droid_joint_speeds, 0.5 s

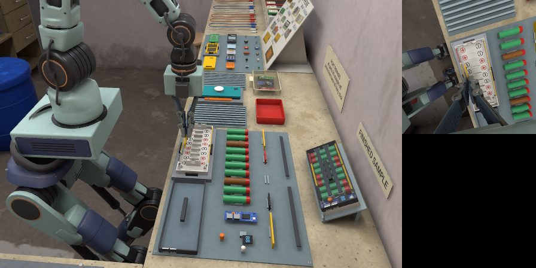R joints 15 5 15 139 -2 37 -88, 330 -3 873, 0 0 -100, 100 -2 0, 2. Torso joints 282. Camera 439 -811 1421, -7 82 -57, 100 8 -1

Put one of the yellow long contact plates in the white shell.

[-0.01, 0.00, 0.01, 0.04, -0.01, -0.04, 0.03, 1.00, 0.000]
